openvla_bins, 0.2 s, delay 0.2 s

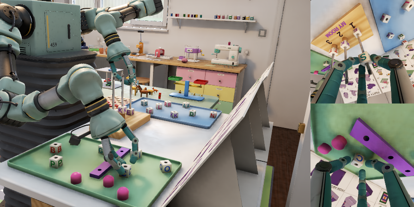R -78 155 745, 43 89 13, 25 -25 94, 33, tips 0 -39 147, 15 8 146, -15 9 147. L -100 -93 1085, 39 92 1, 45 -20 87, 22, tips 0 30 148, 11 -7 148, -11 -7 148. Base. Camera 395, 5 -96 -28

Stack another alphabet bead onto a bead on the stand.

128 128 128 128 128 128 59 128 128 128 128 128 128 128 128 128 127 150 135 128 128 128 12 128 128 128 128 128 128 128 128 128 128 128 128
